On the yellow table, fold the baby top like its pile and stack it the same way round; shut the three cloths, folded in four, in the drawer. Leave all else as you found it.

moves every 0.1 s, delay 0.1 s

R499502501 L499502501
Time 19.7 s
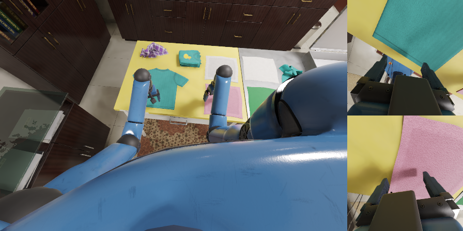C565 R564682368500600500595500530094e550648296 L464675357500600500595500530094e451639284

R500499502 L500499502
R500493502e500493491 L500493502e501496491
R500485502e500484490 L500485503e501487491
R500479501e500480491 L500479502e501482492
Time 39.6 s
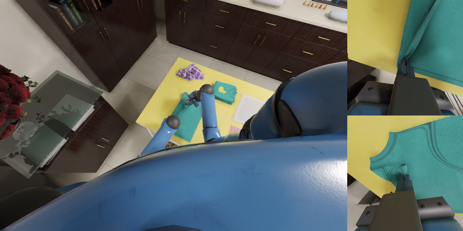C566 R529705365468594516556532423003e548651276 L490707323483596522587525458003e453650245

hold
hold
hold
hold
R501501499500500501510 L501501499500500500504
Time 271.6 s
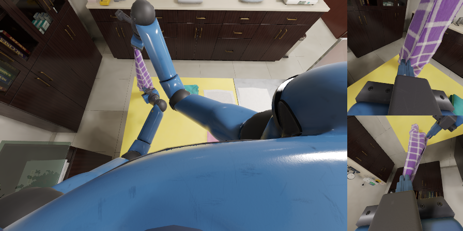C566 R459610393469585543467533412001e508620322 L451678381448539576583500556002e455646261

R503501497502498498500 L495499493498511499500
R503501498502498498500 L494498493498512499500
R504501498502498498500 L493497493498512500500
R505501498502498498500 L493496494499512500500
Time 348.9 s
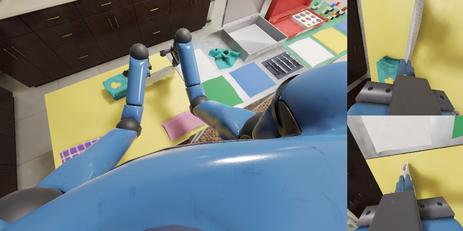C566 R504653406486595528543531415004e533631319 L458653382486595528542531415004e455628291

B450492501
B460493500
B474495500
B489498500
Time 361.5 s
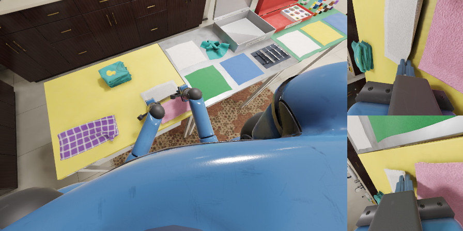C566 R509681377470574560533567434004e548651265 L463681354470574560534567434004e450650246

R498498504 L498498504
R500496502500500500523 L499495502500500501523
R503489495 L503489495
R506482487500499499513 L507482488500500500506
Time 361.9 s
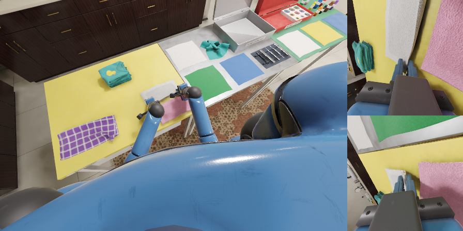C566 R509680378470574560534567434018e547651267 L463680355470574559533567433022e450650247

R508479486499496496500 L503478485
R509479491499493493503 L497478486500501501500
R508481496499490491500 L492480488
R506485498498489490503 L489482489499501501500
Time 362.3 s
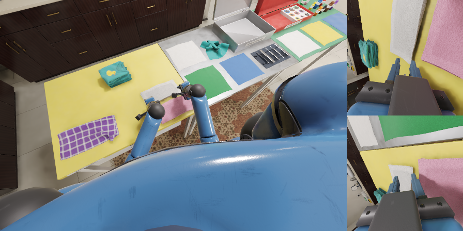C566 R512671374471577557541564435034e547651266 L463671349470574560533567433028e450651244

R505490500498489489500 L488488490499501501503
R505495500499488489504 L489494489499501501500
R505498500500487490500 L489497489500502501500
R504499500501487491503 L488498490500502500500
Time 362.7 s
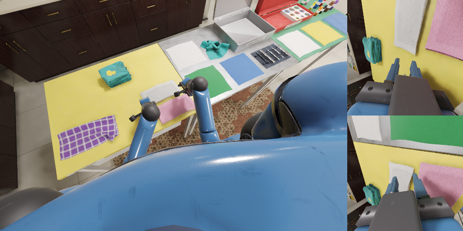C566 R515666373474582551561555443041e546651272 L459665344470575559531566432031e448651240

R504500500501487492500 L486500490500502500500
R504500501501487492504 L485500491
R504500501501487491500 L485501491500501500500
R504500500500487491503 L484501492500502499500
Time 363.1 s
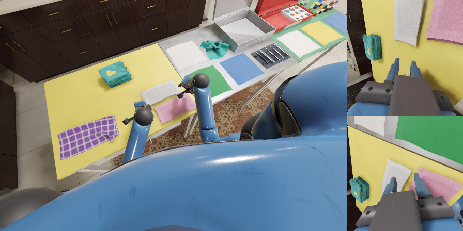C566 R517665373475585547578546458048e546651275 L453664340472574560528567431031e445651235

R504500501500487492500 L483500492
R504500501501487492504 L482500492500502500500
R504501501501487491500 L482500493501502500500
R504501501501487491503 L481501494
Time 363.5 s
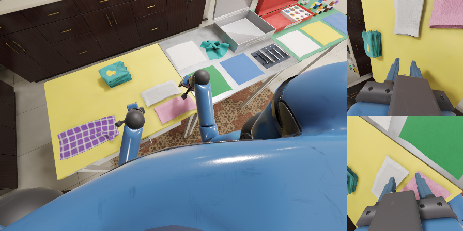C566 R518665373477588543590535475055e545651278 L445663336474575561527566430031e444651229

R503501502501487491500 L480500494500501500500
R503500502501487492504 L479501494500502500500
R504500502500487492500 L479501495500502500500
R504501502500487491503 L478501496500502500500
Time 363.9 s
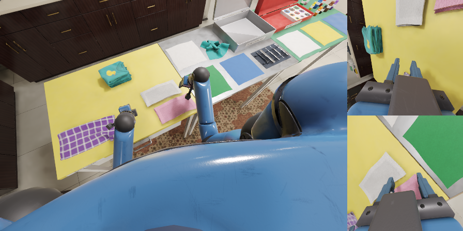C566 R520665374481590540597523495062e545650281 L437663334476574562525567430031e444651223

R503501502501487491500 L477501496500502500500
R503501502501487492504 L477500496
R503501503501487492500 L477500496500501500500
R503501503501488492500 L478501497500502500500
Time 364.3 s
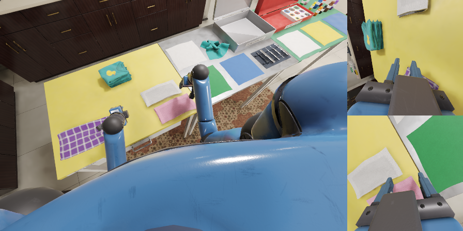C566 R521664375485592537598510515069e544650284 L427663332478575563524567429031e446651221

R502501502501491494500 L482501498
R501501502500494496500 L487501498501501500500
R501501501500496498500 L493501499
R500501500500499499500 L498501499500500500500
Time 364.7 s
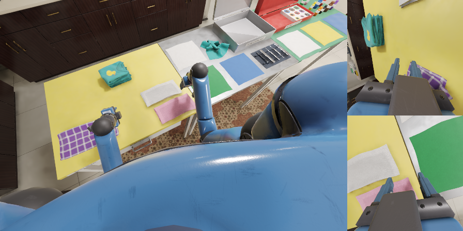C566 R522664376488593536596501529069e543649286 L419663331480574564522567429031e448651221

L500501500
R500501500500500500500
hold
hold
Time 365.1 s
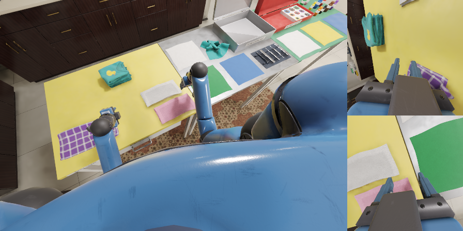C566 R522664376489593536595500530069e543649286 L418663331480574564522567429031e448651222

B496497502
B490492505
B482486508
B476480511
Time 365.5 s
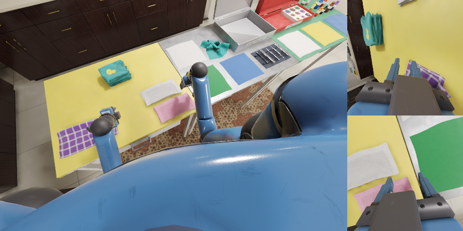C566 R523665376489593535595500530069e544649286 L419663331480574564522567429031e448651222

B470475513
B466472516
B464469518
B462467519
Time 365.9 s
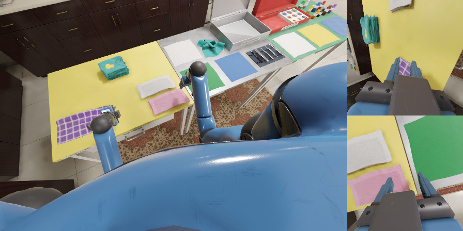C565 R521663382488592536595500530069e539648297 L416662337479574564522568430031e442651234

B461466519
L501500498 B460467519
B460468518
B462471517
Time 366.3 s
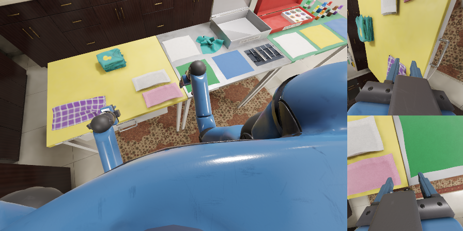C565 R521664381489593536595500530069e539648296 L416663336480574564522567429031e443651233

B468474515
B474478513
B480482510
B485488507
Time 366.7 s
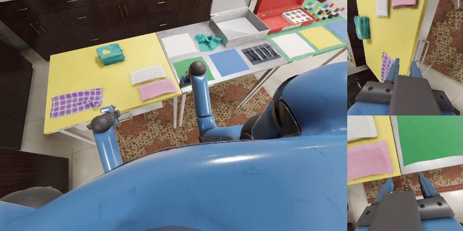C565 R520664381489593536595500530069e539648295 L416662336479574564522567429031e443651232

B492494504
hold
hold
hold
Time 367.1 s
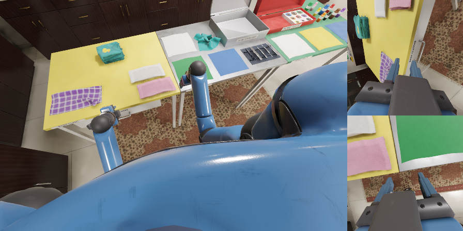C565 R521664382488593536595500530069e541648295 L416662337479574564522567429031e445651231

hold
hold
hold
hold
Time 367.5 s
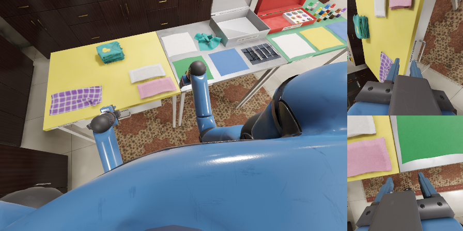C565 R521664381489593536595500530069e541648294 L416663336480574564522567429031e445651231

hold
hold
L498509501
L497518500501500500500
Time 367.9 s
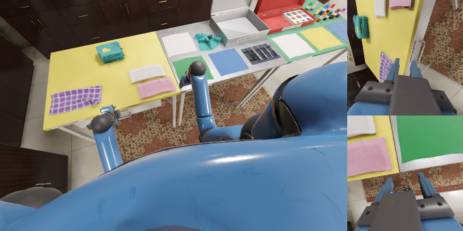C565 R521664381489593536595500530069e541648294 L416663336480574564522567429031e445651230

L496528499502500500500
L495535499502500501500
L495540500502500501500
L495542501503500501500
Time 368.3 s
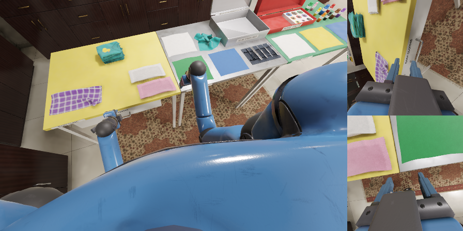C565 R521664381489593536595500530069e541648295 L414675336479572566522569431031e447650226

L496541502503500501500
L498538503504500501500
L498531503503500501500
L498523502502500501500
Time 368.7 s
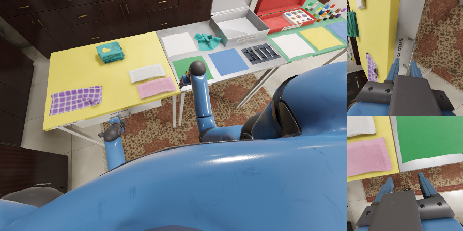C565 R521664381489593536595500530069e541648294 L413692336478569569521573435031e448650223

L499512502
L500505501501500500500
hold
hold
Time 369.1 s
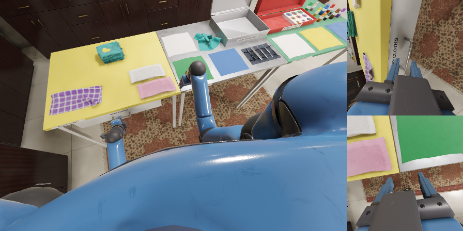C565 R521664381489593536595500530069e541648294 L413696337478567571520574436031e448650222

hold
L499502501
L498504502
L498509504
L497515507
L495520509
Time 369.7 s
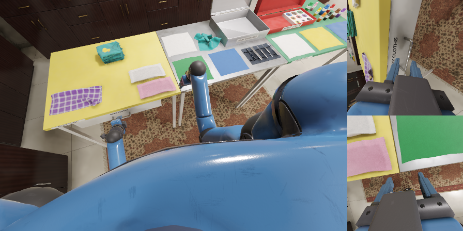C565 R521664381489593536595500530069e541648295 L412697337478567571520574436031e448650223

L493521512
L493520515
L495517515
L496513512
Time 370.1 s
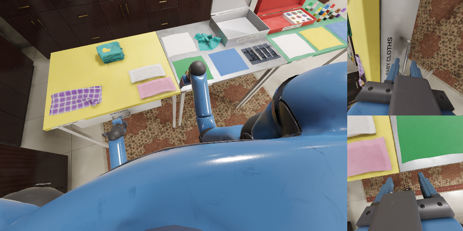C565 R521664381489593536595500530069e541648294 L410705342478567571520574436031e446651229

L497509508
L499505504
hold
hold
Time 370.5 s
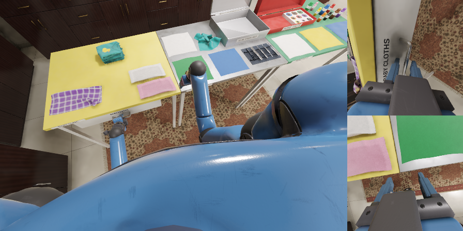C565 R521664381489593536595500530069e541648294 L409708345478567571520574436031e445651233

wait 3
L499503502
L499504502
L499503502
hold
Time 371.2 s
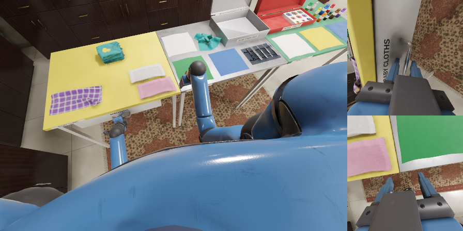C565 R521664381489593536595500530069e541648295 L409708346478567571520574436031e445651234

hold
L500503501499500500469
hold
L500502501500500500500
hold
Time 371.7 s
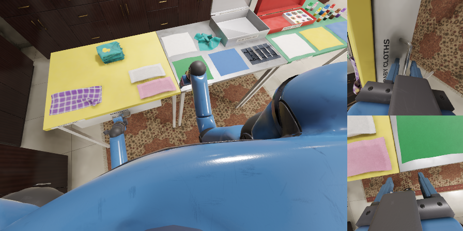C565 R521664381489593536595500530069e541648294 L409708346478567570520574436031e445651234

hold
hold
hold
hold
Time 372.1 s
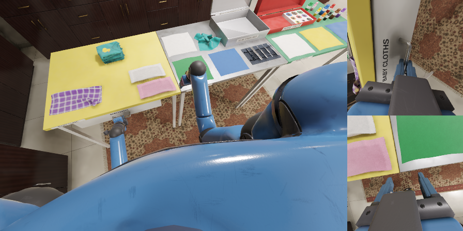C565 R521664381489593536595500530069e541648294 L409709346478567570521574436010e445651234

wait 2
L500501500
L501501497
L502501492
L505501486
L507501480
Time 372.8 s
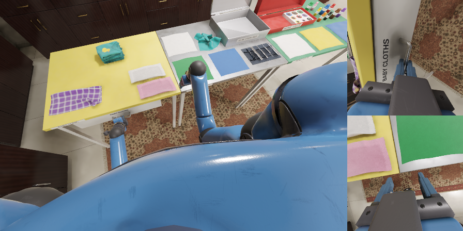C565 R521664381489593535595500530069e541648293 L410709344478567571521574436010e446651232

L508501477
L507501477
L507501478
R500501500 L507501478
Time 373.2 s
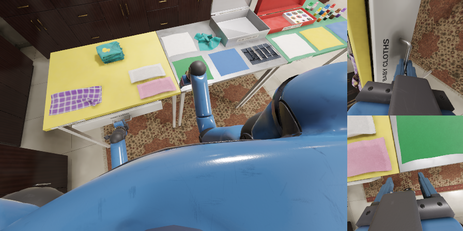C565 R521664381489593536595500530069e541648294 L412709337478567571521574436010e447650226

L507501478
L507501477
L507501477
L507501477
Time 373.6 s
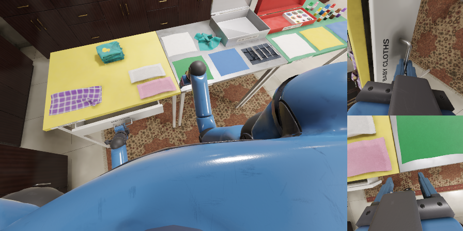C565 R521664381489593535595500530069e541648294 L414709330478567571521574436010e450649219

L507502477
L507502477
L507502477
L507502477
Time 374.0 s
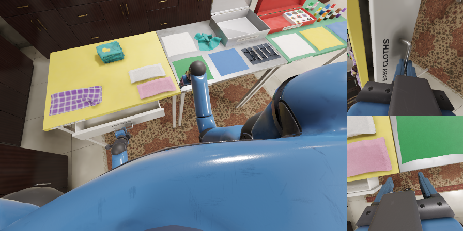C565 R521664381489593535595500530069e541648294 L416709323478567571521575437010e452647212

L507502477
L507502477
L507502477
L507502476
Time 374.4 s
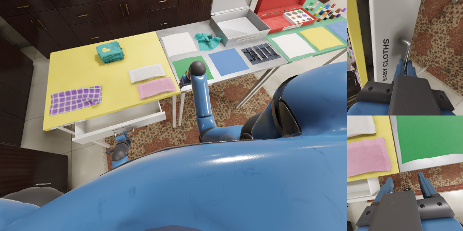C565 R521664381489593535595500530069e541648294 L418709316478567571521575437010e454645206

L507502476
L507502476
L507502477
L507502477
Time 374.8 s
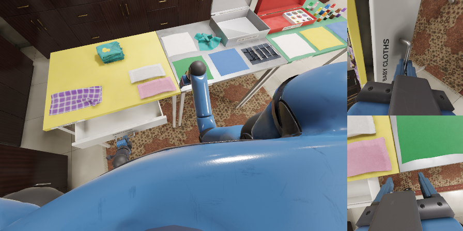C565 R521664381489593535595500530069e541648294 L421709308478566571521575437010e456642199

L507502477
L507502476499501500500
L507502476
L507502476
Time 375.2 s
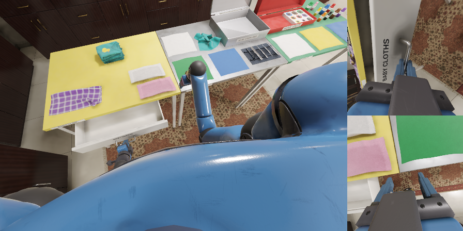C565 R521664381489593535595500530069e541648294 L423708301478566572520575437010e458638194

L508502477499499501500
L508502478
L507502477
L506502479498502499500
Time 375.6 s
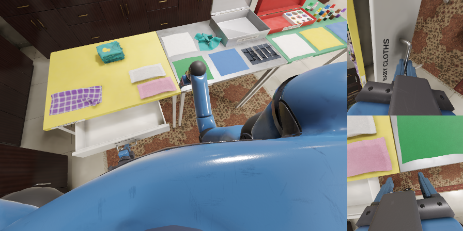C565 R521664381489593536595500530069e542648294 L426708294477566572520575438010e459634188

L505502482
L504502487
L503502491499501500500
L502502493
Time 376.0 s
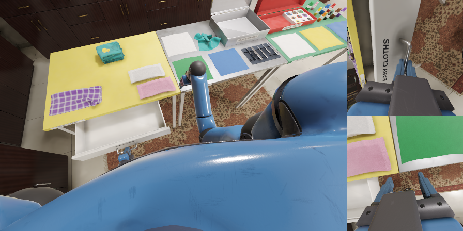C565 R520664381489593535595500530069e540648294 L426709290478566571520575437010e464632186

hold
hold
hold
L502502493
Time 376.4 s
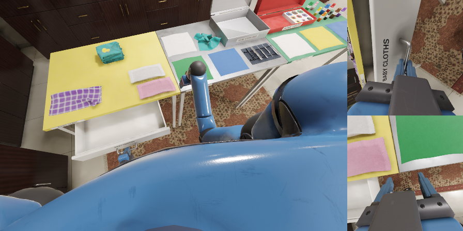C565 R520664381489593535595500530069e540648294 L426709289478566572520575437010e464632186

L507502491498502502500
Re502503491 L505502489499499501500e473485473
L499501501500500500500e507495492
hold
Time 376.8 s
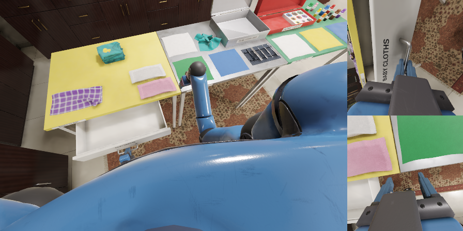C565 R521665381489593536595500530069e542648294 L428709289478566572520575437010e461631184

hold
hold
hold
L500502502500500500500 B500500500
